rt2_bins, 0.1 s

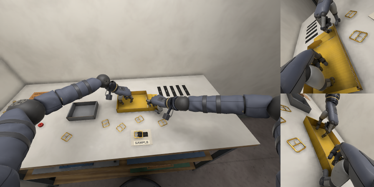R 539 -78 17, 17 20 -97, 63 73 26, 19, tips 17 24 107, 17 70 108, 6 44 74, -9 40 66, -21 39 60. L 590 93 17, 1 0 -100, -26 97 0, 23, tips 16 -23 125, 14 -78 126, 6 -44 74, -10 -40 66, -21 -39 60. Base. Head 0 46. Camera 124 0 581, 70 0 -72, 0 -100 0

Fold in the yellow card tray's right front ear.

0 137 133 130 128 128 128 206 128 128 128 128 128 128 128 128 128 128 128 128 128 128 128 128 128 128 128 128 128 188 128 128 128 128 129 128 128 128 128 128 128 128 128 128 128 128 128 128 128 128
